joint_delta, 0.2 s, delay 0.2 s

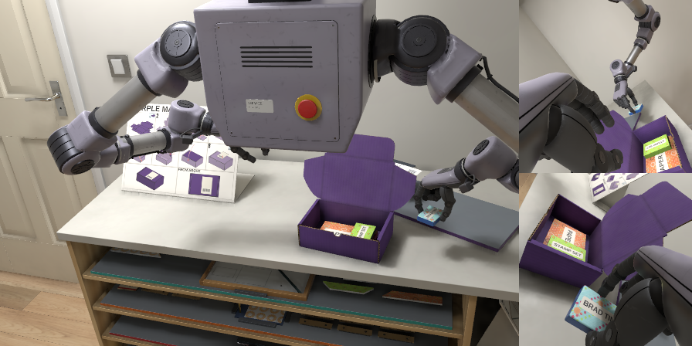R joints -35 52 111 -93 44 109, 261 -268 111, 5 9 -99, 46 88 10, 26, tips 14 16 124, 23 70 126, 5 44 63, -12 43 56, -28 39 51. L joints -34 52 122 -62 58 87, 229 168 257, 5 -57 -82, -7 82 -58, 28, tips 15 -25 124, 22 -68 125, 5 -69 125, -11 -40 66, -27 -38 59. Torso joints 634. Base. Camera -882 -255 829, 83 32 -47, 31 -95 -9

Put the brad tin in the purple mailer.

R581267571288731517485t503518497i499482495m500500500r500500500l500500500 L499501500501499499500t500500500i500500500m500500499r500500500l500500500 B500500500
